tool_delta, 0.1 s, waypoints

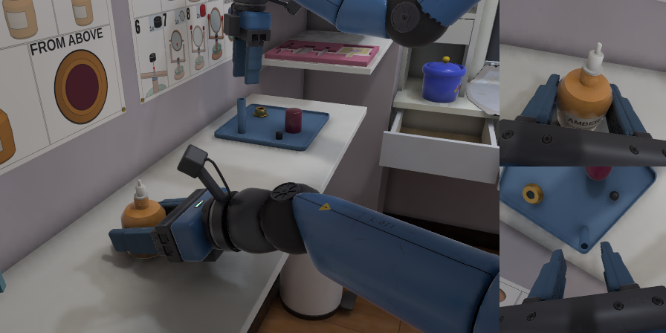R -10 229 877, -6 100 0, 43 3 -90, 46. L -148 326 484, -88 29 38, 40 0 92, 59. Base. Camera 358, 0 45 90, 100 1 0

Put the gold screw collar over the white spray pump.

R572428570498506486500 L500500500500500500490 B500500500
